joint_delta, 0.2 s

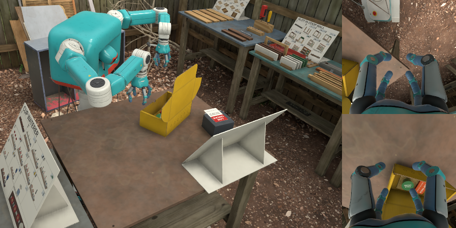R joints 68 60 -52 126 90 -100 34, 367 -215 911, 0 0 -100, 71 70 0, 77, tips 0 -46 123, 45 0 123, 0 45 123, -45 0 123. L joints 75 64 -62 125 93 -92 32, 374 219 912, 0 -1 -100, -71 70 -1, 47, tips 0 30 124, 30 0 123, 0 -30 123, -31 0 123. Torso joints 373. Base. Camera 729 -1485 1706, -13 82 -55, 97 21 9

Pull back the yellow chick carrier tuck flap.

R499502500498500501497500t500500500i500500500m500500500r500500500 L501497499498499499500501i500500500m500499500r500500500 B502505432
